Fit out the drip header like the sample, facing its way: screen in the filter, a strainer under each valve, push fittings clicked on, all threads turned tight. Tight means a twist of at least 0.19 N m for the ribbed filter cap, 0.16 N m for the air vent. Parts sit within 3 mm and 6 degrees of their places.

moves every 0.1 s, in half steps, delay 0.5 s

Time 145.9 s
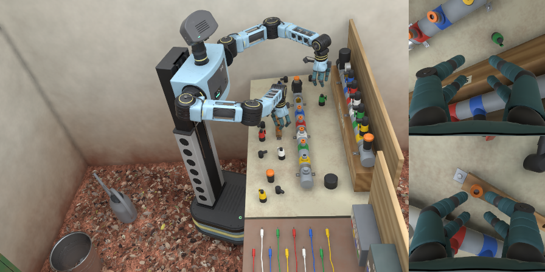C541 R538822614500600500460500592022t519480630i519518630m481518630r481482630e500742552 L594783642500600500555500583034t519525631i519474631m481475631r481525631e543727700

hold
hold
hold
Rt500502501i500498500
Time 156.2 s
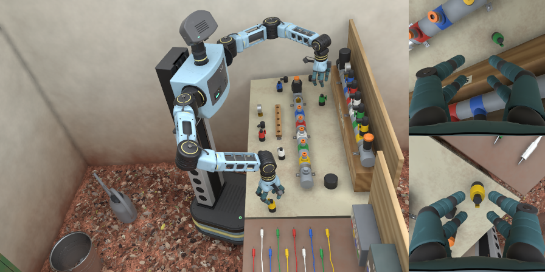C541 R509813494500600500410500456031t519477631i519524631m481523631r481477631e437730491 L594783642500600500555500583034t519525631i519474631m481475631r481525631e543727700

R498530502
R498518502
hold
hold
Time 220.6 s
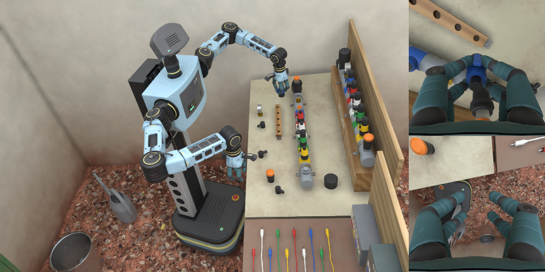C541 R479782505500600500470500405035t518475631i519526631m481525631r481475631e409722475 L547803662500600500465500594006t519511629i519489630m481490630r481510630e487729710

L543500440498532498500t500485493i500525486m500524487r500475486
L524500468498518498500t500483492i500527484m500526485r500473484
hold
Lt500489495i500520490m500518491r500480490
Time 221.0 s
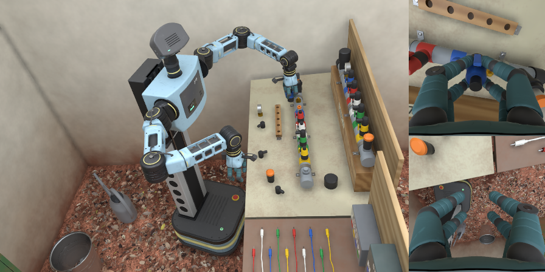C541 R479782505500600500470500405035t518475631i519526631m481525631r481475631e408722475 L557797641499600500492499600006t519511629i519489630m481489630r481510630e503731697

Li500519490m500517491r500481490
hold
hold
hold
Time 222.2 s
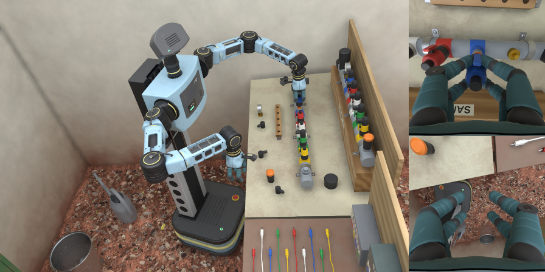C541 R479782505500600500470500405035t518475631i519526631m481525631r481475631e408722475 L565797631500600500509500600006t519511629i519488630m481489630r481510630e511733685

L498528500
L498526500
L498526500
L498518500
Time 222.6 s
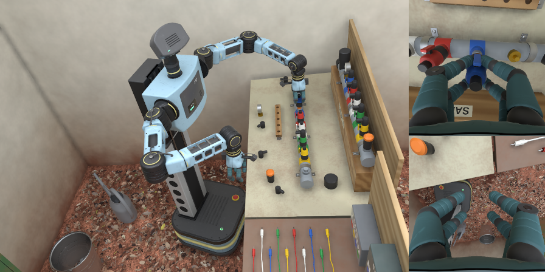C541 R479782505500600500470500405035t518475631i519526631m481525631r481475631e408722475 L564799631501600499507501600006t519511629i519488630m481489630r481510630e510734686

Lt499488495i501521489m501519490r501480489
Lt499486494i501524487m501522488r501477487
Lt499485493i501527485m501525486r501474485
Lt499484492i501528483m501526485r501473484
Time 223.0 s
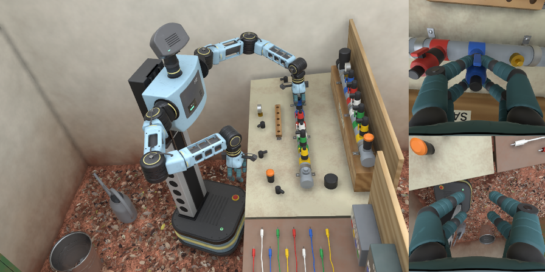C541 R479782505500600500470500405035t518475631i519526631m481525631r481475631e408722475 L564804632500600499506501600006t519511629i519488630m481489630r481510630e510735686

Li501528484m501526485r501473484
L498508502i501527484m501526485r501473484
L498518502
L498528502
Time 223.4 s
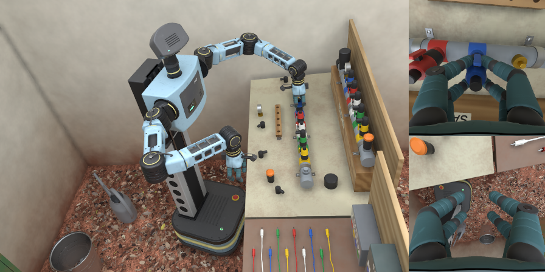C541 R479782505500600500470500405035t518475631i519526631m481525631r481475631e408722475 L564805631501600498506502600006t519511629i519489630m481489630r481510630e511736686

L498534502
L498536504
Lt500483491m500526484
L496522504
L496510504
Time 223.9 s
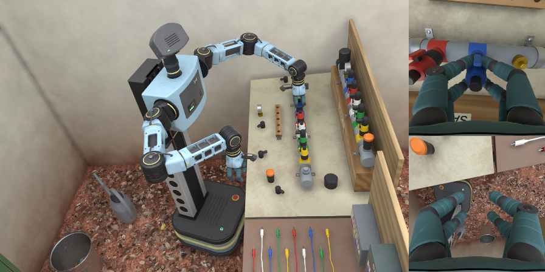C541 R478782505500600500470500405035t518475631i519526631m481525631r481475631e408722475 L564806631501600498506502600006t518511629i519489630m481489630r481509630e511736685

L496500504
L496496504
L496494504
hold
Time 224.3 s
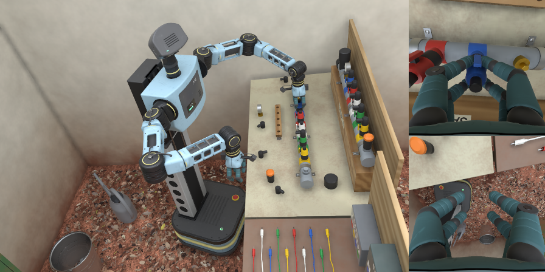C541 R478782505500600500470500405035t518475631i519526631m481525631r481475631e409722475 L564807631501600498506502600005t519511629i519489629m481490629r481509630e511737685

hold
hold
L496496502t500491496i500514493m500514493r500486493
L496498502t500501500i500500499m500501500r500499500
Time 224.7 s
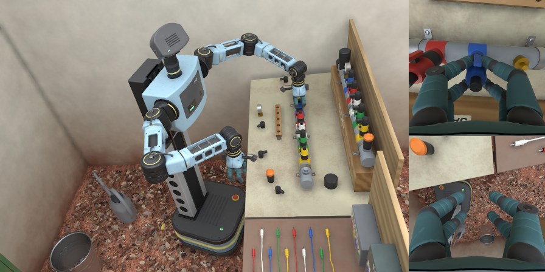C541 R479782505500600500470500405035t518475631i519526631m481525631r481475631e409722475 L565807631501600499506501600005t519511629i519489629m481490629r481509630e511737685

Lt500502500i500498500m500498500r500502500
Lt500504500i500497500m500497500r500504500
Lt500511501i500490501m500490500r500513500
L496496502t500513501i500488500m500487500r500516500
L496480502t500508502i500487501m500487501r500512501
L498458500i500495501m500493501r500505501
L500430500t500501501m500499501
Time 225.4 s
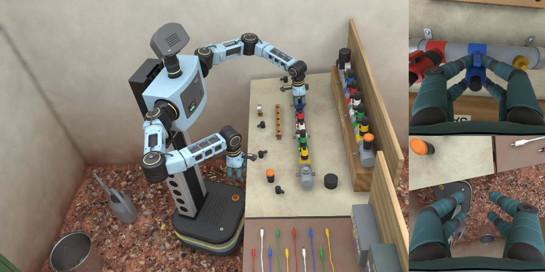C541 R479782505500600500470500405035t518475631i519526631m481525631r481475631e408722475 L564807631501600498506502600009t519512629i519487630m481487630r481511630e510737686

L496412502500504500500
L474416513500530500500i500501500
L447438524502562500500
L415472541502588500500
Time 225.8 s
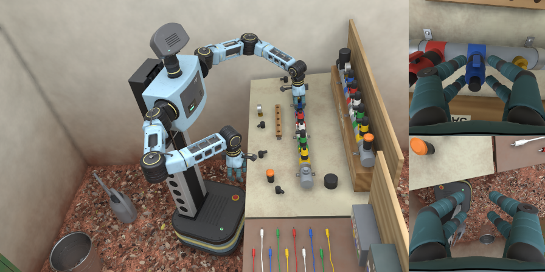C541 R479782505500600500470500405035t518475631i519526631m481525631r481475631e408722475 L564806632501600499506501600032t519524630i519476630m481476630r481524631e510737686

L392502553502602500500
L377524561502608500500
L371538563502608500500
L369546562502608502500
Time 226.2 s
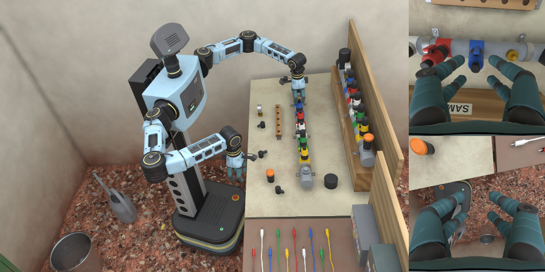C541 R479782505500600500470500405035t518475631i519526631m481525631r481475631e408722475 L564795632501600498510502599034t519525631i519474631m481475631r481525631e510733688

L369552562502606502500
L369558560502608502500
L375562559502606502500
L394564549502600502500e432482535
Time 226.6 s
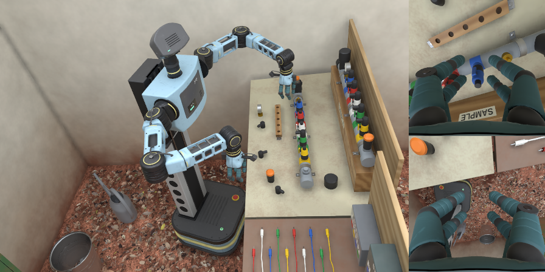C541 R479782505500600500470500405035t518475631i519526631m481525631r481475631e408722475 L549792639501600499557500582034t519525631i519475631m481475631r481525631e500731699

L420558538502586502500e453490523
L449542523502558502500
hold
L490508503500512502500
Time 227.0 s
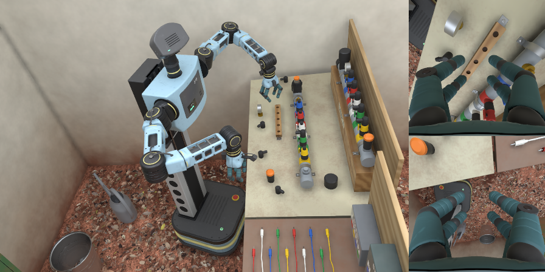C541 R479782505500600500470500405035t518475631i519526631m481525631r481475631e408722475 L529800649501600500593499536034t519525631i519475631m481475631r481525631e486728711

L496502502
hold
hold
hold
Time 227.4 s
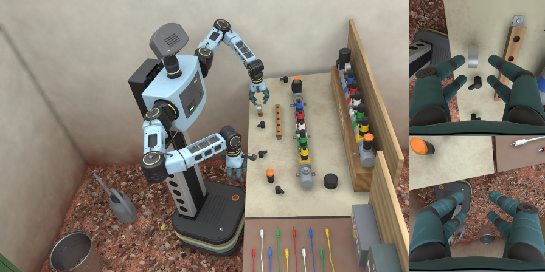C541 R479782505500600500470500405035t518475631i519526631m481525631r481475631e408722475 L515810656500600500599500488034t519525631i519475631m481475631r481525631e476725715

L498514504500496498500t500496499i500505499m500506499r500494499
L499530508500492498500t500487496i500519494m500519494r500481494
L499546508500492498500t500494499i500508498m500509498r500491498
L499552508500492500500t500502501i500498501m500497501r500503501
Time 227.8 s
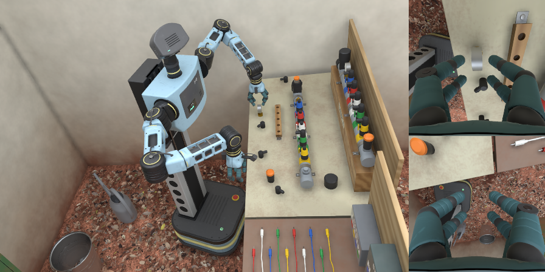C541 R479782505500600500470500405035t518475631i519526631m481525631r481475631e409722475 L513811656500600500598500482034t519525631i519475631m481475631r481525631e476725715

L498548504
L498540504
hold
L498512500
hold
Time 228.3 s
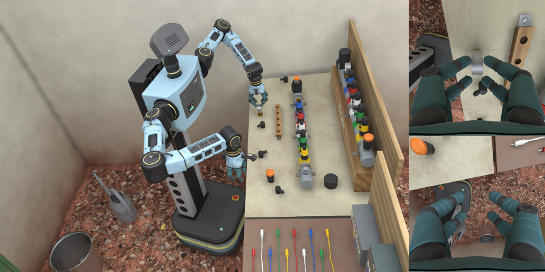C541 R479782505500600500470500405035t518475631i519526631m481525631r481475631e408722475 L513815657500600500599500485014t519516629i519486628m481487628r481514628e477725715

L498500500
hold
hold
L499498494
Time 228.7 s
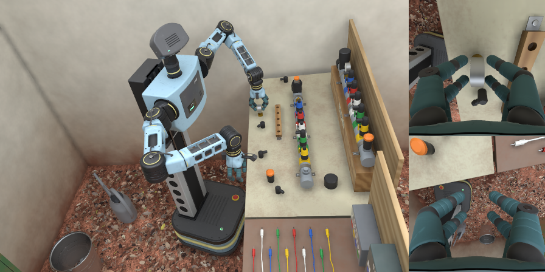C541 R479782505500600500470500405035t518475631i519526631m481525631r481475631e408722475 L513822658500600500599500488027t519522631i519479631m481479631r481522631e480727714

L497498490
hold
L499500494
L498500498
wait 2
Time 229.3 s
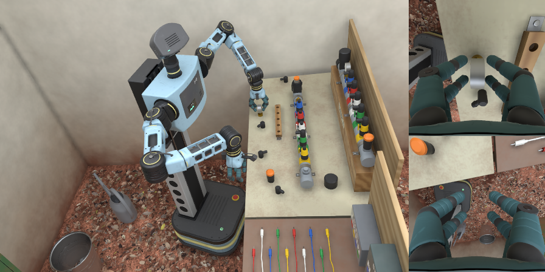C541 R479782505500600500470500405035t518475631i519526631m481525631r481475631e408722475 L513822657500600500599500488027t519522631i519478631m481478631r481522631e480727714

L498500500t500495500i500504500m500505500r500495500
L498502500
Lt500495500i500504500m500505500r500495500
Lt500495500i500504500m500505500r500495500
